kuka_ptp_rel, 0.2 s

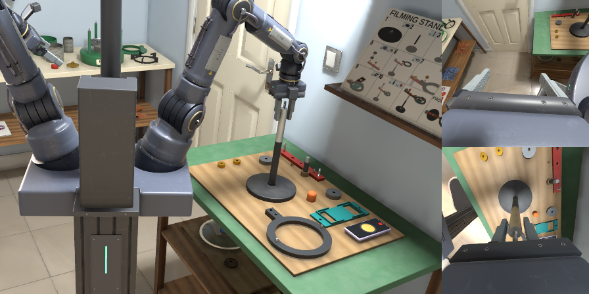R joints 43 0 -21 102 -10 60 -73, 193 -554 1076, 0 0 -100, 22 -98 0, 35. L joints 7 -14 -8 121 32 54 76, 371 204 1193, 46 -61 -64, -87 -45 -20, 110. Torso joints 586. Base. Camera -1337 -54 1717, 88 -17 -44, -14 -98 10

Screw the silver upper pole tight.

R: PTP_REL {A1 -0.18, A2 -0.04, A3 -0.18, A4 -0.06, A5 0.02, A6 0.12, A7 -22.10}
